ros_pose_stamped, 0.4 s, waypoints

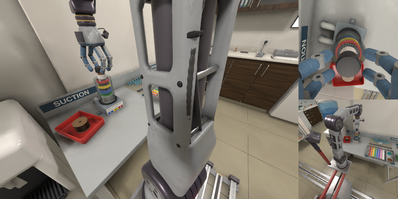R 750 -93 223, 0 0 -100, -97 -25 0, 47, tips 18 -31 146, 18 32 146, -18 32 146, -18 -31 146. Base. Camera 304 120 358, 51 -65 -57, -79 -61 0
pose: {position: {x: 0.7501, y: -0.0928, z: 0.2225}, orientation: {x: -0.791, y: 0.611, z: -0.002, w: 0.001}}
gripper: {position: 0.0473}
thumb: {thumb_x: 0.0184, thumb_y: -0.0315, thumb_z: 0.1459}
index: {index_x: 0.0184, index_y: 0.0319, index_z: 0.1462}
middle: {middle_x: -0.0184, middle_y: 0.0319, middle_z: 0.1460}
ring: {ring_x: -0.0184, ring_y: -0.0308, ring_z: 0.1461}
base: {forward: 0.0000, left: 0.0000, turn_left: 0.000}

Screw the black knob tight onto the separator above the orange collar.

pose: {position: {x: 0.7501, y: -0.0925, z: 0.2226}, orientation: {x: -0.983, y: 0.186, z: -0.005, w: 0.000}}
gripper: {position: 0.0370}
thumb: {thumb_x: 0.0185, thumb_y: -0.0248, thumb_z: 0.1462}
index: {index_x: 0.0184, index_y: 0.0244, index_z: 0.1462}
middle: {middle_x: -0.0184, middle_y: 0.0255, middle_z: 0.1462}
ring: {ring_x: -0.0184, ring_y: -0.0237, ring_z: 0.1461}
